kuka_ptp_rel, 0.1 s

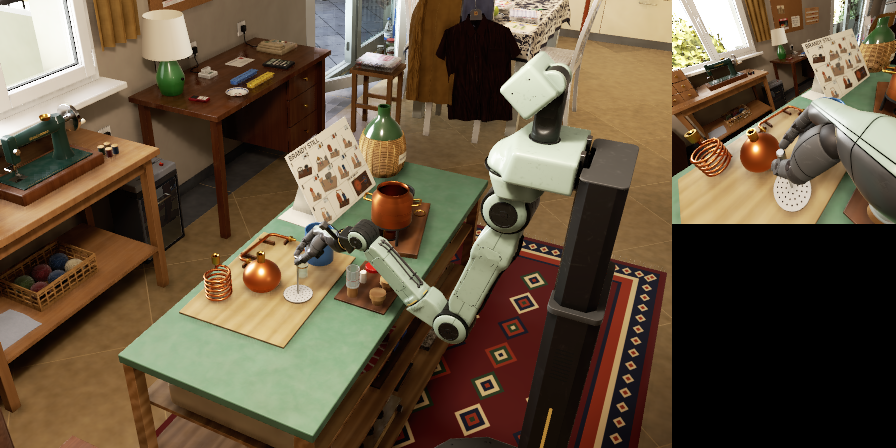R joints 2 8 122 -12 -76 71, 675 -33 153, 62 36 -70, 50 -87 0, 9, tips 20 37 149, 21 77 150, 8 52 90, -13 49 80. Torso joints 587. Base. Camera -153 1449 1314, 37 -77 -52, -90 -44 1

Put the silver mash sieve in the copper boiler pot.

GRIP(3.6)
SET_thumb({thumb_x 0.0, thumb_y 1.0, thumb_z 0.0})
SET_index({index_x -0.1, index_y -1.3, index_z 0.0})
